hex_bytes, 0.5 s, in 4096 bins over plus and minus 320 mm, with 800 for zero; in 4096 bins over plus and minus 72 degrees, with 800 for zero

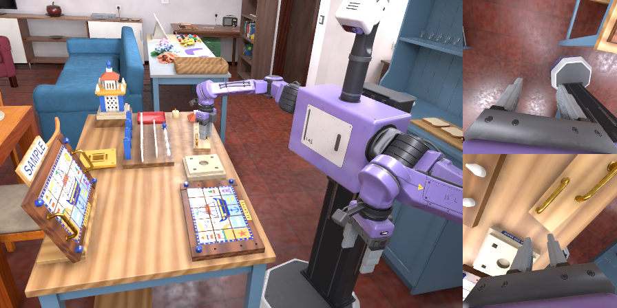R -77 641 1348, -1 100 -1, 51 1 86, 31. L 324 541 551, 0 100 0, -23 0 97, 67. Base. Camera 733, 3 48 88, 100 -6 0

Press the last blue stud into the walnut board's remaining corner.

A0CAF580F7FA7FA91CACB80080080080080080049D800800800
